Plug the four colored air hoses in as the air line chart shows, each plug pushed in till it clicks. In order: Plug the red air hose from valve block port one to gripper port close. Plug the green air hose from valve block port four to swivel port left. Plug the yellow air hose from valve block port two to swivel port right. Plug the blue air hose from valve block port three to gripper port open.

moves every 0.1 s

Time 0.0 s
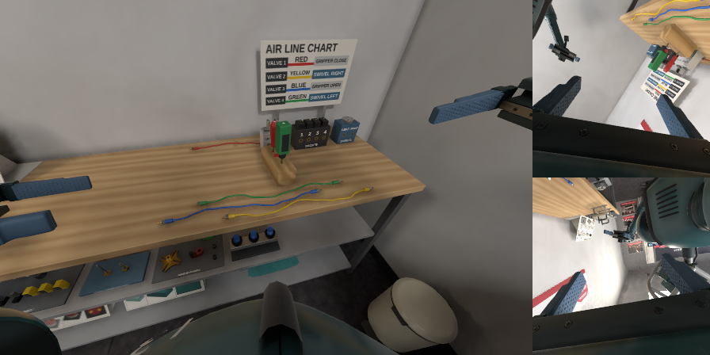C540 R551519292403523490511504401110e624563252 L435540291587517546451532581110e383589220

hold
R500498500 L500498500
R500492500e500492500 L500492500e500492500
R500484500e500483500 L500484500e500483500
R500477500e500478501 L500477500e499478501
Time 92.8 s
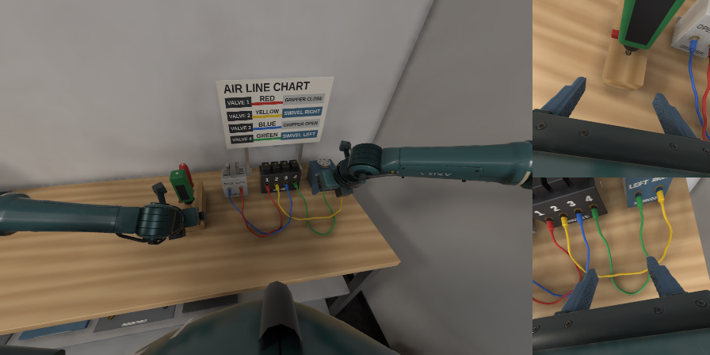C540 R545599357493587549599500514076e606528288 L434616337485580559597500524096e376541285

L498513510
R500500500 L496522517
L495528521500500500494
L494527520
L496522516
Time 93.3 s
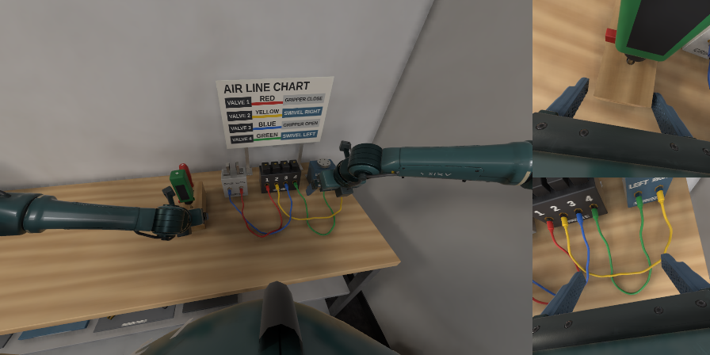C540 R545599357493587549599500514110e607528288 L431628346485580558597500524090e379545289

L497516511
L498510507
L499505503
L500501501
hold
L500499500500500500460
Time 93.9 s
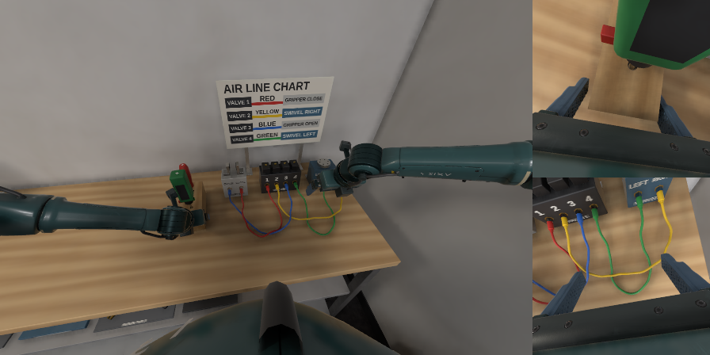C540 R545599357493587549599500514110e607528288 L431632349485580559597500524090e381547291

L500499500500500500460
L500500500500500500460
L500500500500500500460
L499500500500499500460
L499500500500499500490
L499500500500499500490
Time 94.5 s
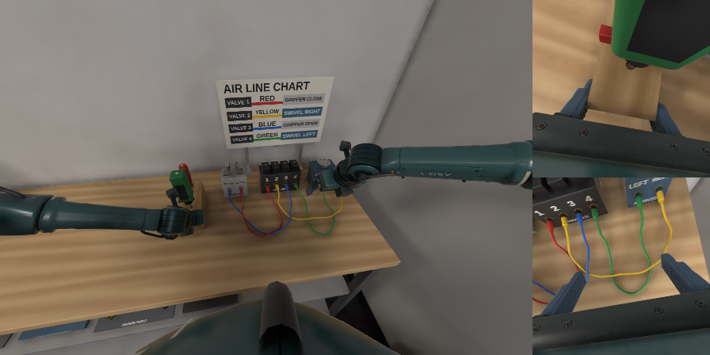C540 R545599357493587549599500514110e606528288 L431632349485580559597500524070e381547291

L499500500500500500490
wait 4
L501500498
L504500495
L509500489
L514500484
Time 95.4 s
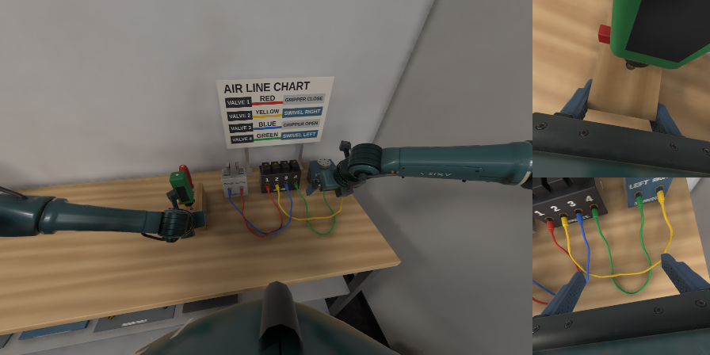C540 R545599357493587549599500514110e607528288 L433632346485580559597500525070e382548291

L518500480e507502507
L520501478
L520501478
L521501479
L523501482
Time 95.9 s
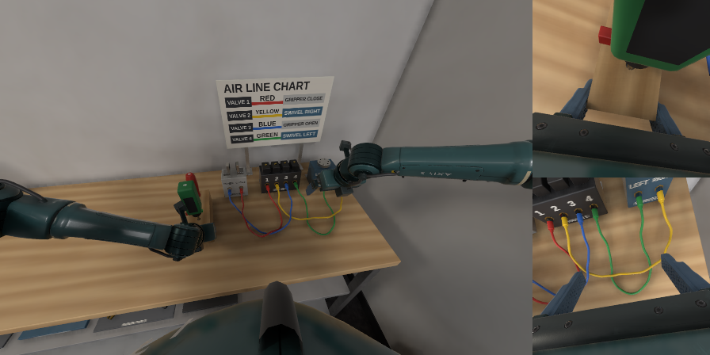C540 R545599357493587549599500514110e607528288 L443632335485579559597500525070e386550294

L526501485
L528501487
L529501489499501500500
L526501492
L523501493
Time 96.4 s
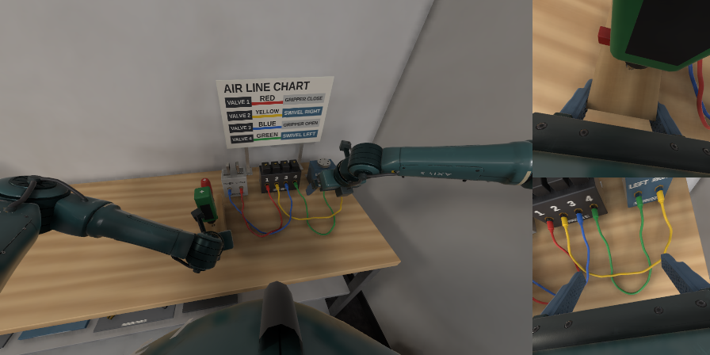C540 R545599357493587549599500514110e607528288 L456632330485579559597500526070e396555302

L517501495
L511501497499501500518
L506501498
hold
hold
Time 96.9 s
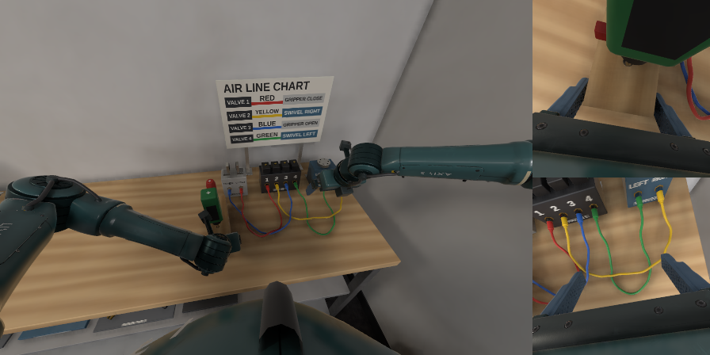C540 R545599357493587549599500514110e606528288 L460632328485580558597500525088e400557304

hold
L500496498
L501491494
L503484488
L505478483
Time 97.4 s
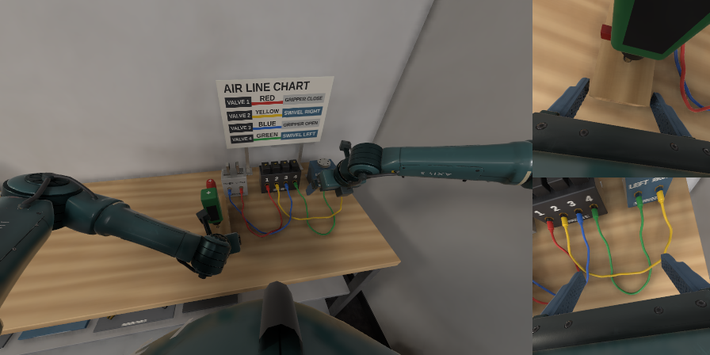C540 R545599357493587549599500514110e607528288 L461627324485580558597500525088e400556304

L505476482
L505477483
L503482487
L502489492
L501495497
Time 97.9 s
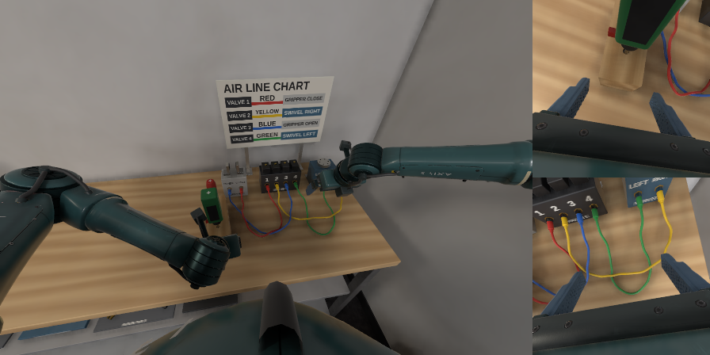C540 R545599357493587549599500514110e607528288 L463617318485580558597500525088e401553305

hold
hold
L498506504
L496512509
L494520514500499500500
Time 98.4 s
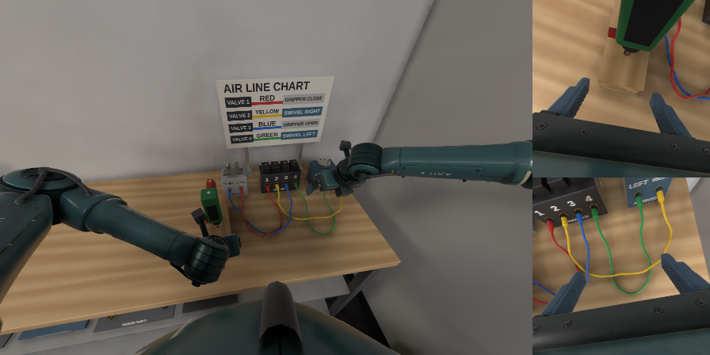C540 R545599357493587549599500514110e607528288 L462620320485580558597500525088e400553305

L493525518
L493524517
L495520515
L497514511
L498509506
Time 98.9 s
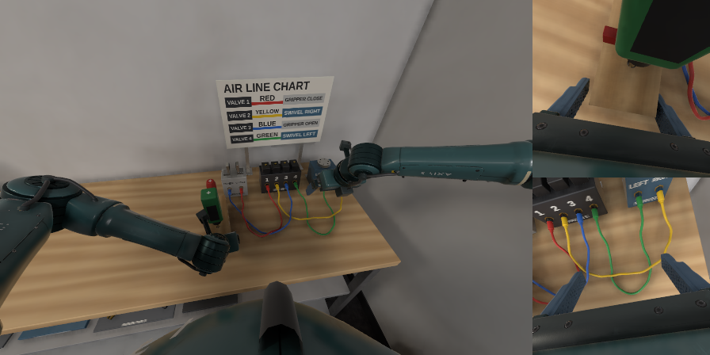C540 R545599357493587549599500514110e607528288 L459631328484580558597500526088e399556303

L499504502
L499501501
hold
L500500500500500500460
L500500500500500500460
L500500500500500500460
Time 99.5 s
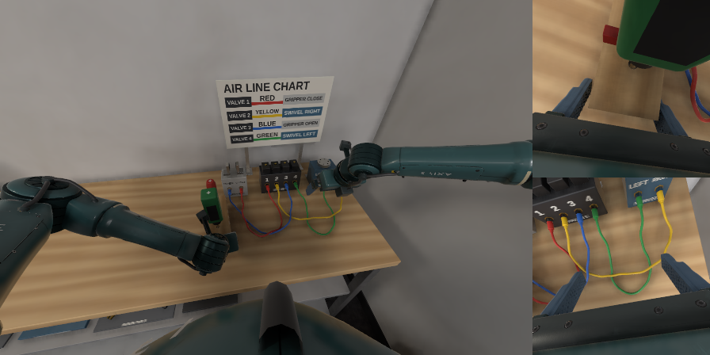C540 R545599357493587549599500514110e607528288 L459632328484580558597500526076e399557303

L501500500500500500460
L500500500500499500460
L500500500500499500490
L500500500500499500490
L502500502500499500490
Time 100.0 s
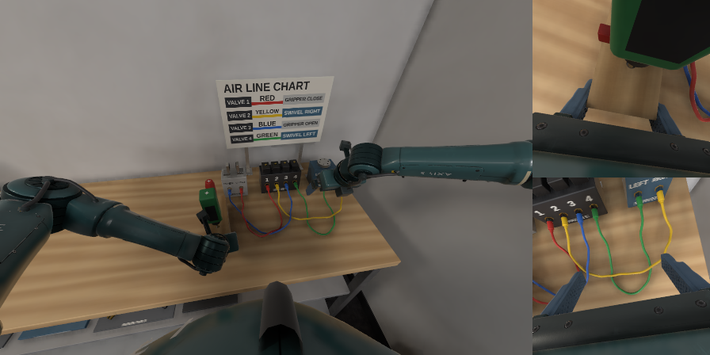C540 R545599357493587549599500514110e607528288 L459632328485580558597500526070e399557303

L504500504
L505500506500501500500
L505500506500502500518
L504500504
hold
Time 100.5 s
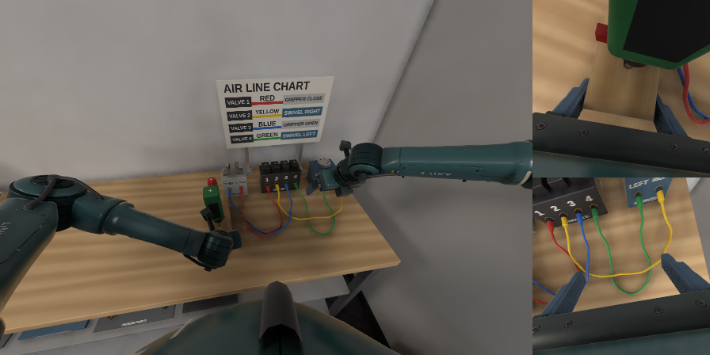C540 R545599357493587549599500514110e607528288 L461632330485580558597500525085e400557304

hold
L500499499
L501496497
L501491493
L503483487
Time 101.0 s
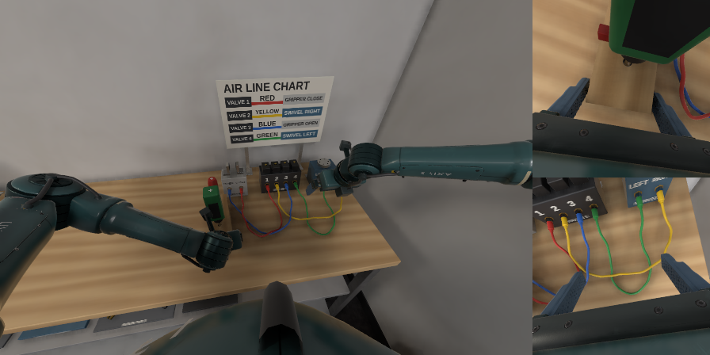C540 R545599357493587549599500514110e607528288 L461629328485580558597500525088e400556304

L505477483
L505474481
L505475482
L504481486
L502488491
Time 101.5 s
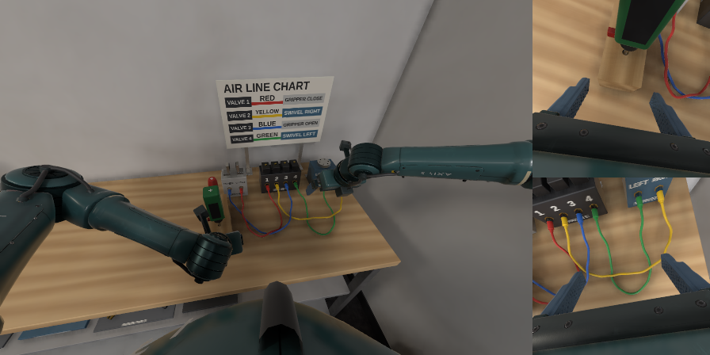C540 R545599357493587549599500514110e607528288 L464617319485580558597500525088e401553306

L501494496
L500498499
hold
hold
hold
